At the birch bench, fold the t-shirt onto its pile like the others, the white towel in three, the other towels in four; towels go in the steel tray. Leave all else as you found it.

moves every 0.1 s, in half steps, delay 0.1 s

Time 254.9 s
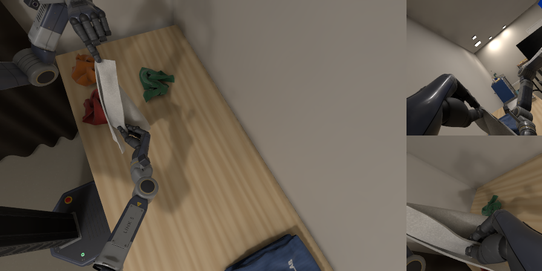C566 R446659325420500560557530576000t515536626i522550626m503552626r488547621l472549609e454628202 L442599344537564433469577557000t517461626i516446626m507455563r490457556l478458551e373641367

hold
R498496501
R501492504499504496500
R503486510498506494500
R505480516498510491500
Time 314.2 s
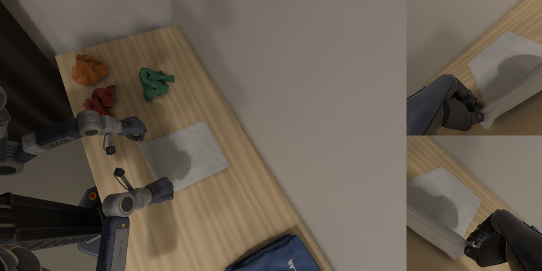C566 R480704282504600503586495551001t518536625i522553626m503550627r488547622l472549609e458660188 L452704335505600502409505458002t515467626i522449626m504451626r487454622l473451610e354675301

R534510517497500505500 L532512518498500504500
R532512515497500505500 L531512516497500505500
R531514516498500504500 L531514516497500505500
R531516516498498504500 L530516515498500504500
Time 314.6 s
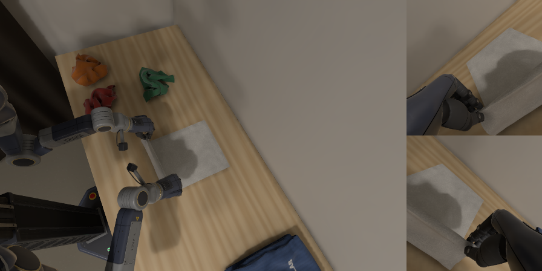C566 R487707286500600500586500551001t518536625i522553626m503550627r488547622l472549609e460662193 L459707339501600500409500458002t515467626i522450626m504451626r487454622l473451610e363678310

R530518515498498504500 L528518516498500504500
R530518515497500505500 L527520514497500505500
R530520515e522498524 L527520514498500507500
R528522513498500504500 L526522513499500506500
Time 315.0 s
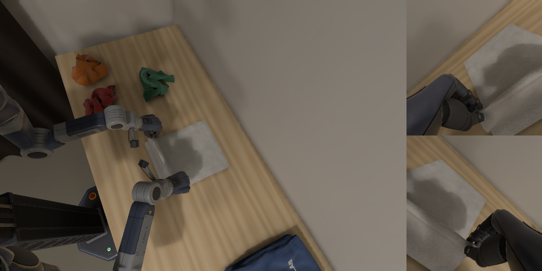C566 R493712289496600498586504552001t518536625i522553626m503550627r488547622l472549609e464662198 L465712342496600498409496458002t515468626i522450626m504451626r487454622l473451610e370680317

R527524512498500504500 L524524511498500504500
R526524513498500504500 L523526512498500504500
R523524512498500504500 L522526511498500504500
R523526512498500504500 L522528511498500504500
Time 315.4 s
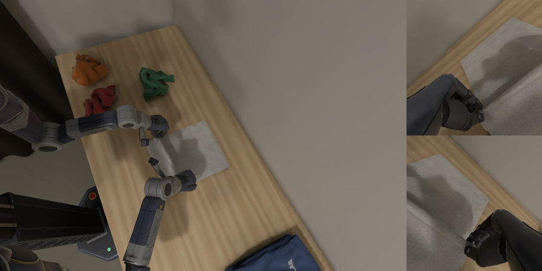C566 R499718292493600496585509552001t518536625i522553626m503550627r488547622l472549609e467662202 L471718345492600496410492458002t515468626i522450626m504451626r487454622l473451610e375680323

R522528511 L520530509497500503500
R520526509498500501500 L517528509498500501500
R511516504 L509516505
L501504502500500500500
